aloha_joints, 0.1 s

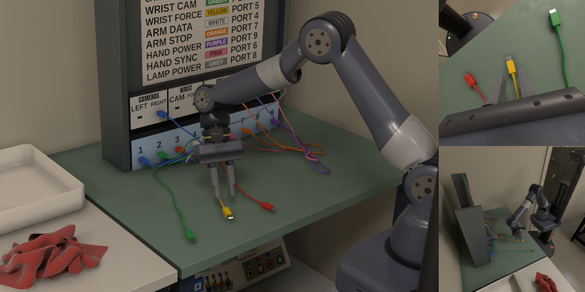R joints -20 50 69 16 81 -146, 477 213 52, -40 14 -90, 34 94 -1, 26. Torso joints 436. Base. Camera -600 1120 795, 71 -58 -40, -63 -78 2
[-0.344, 0.878, 1.211, 0.274, 1.412, -2.544, 0.23, 0.436, 0.000, 0.000, 0.000]

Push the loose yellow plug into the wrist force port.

[-0.343, 0.878, 1.213, 0.277, 1.409, -2.556, 0.23, 0.437, 0.000, 0.000, 0.000]
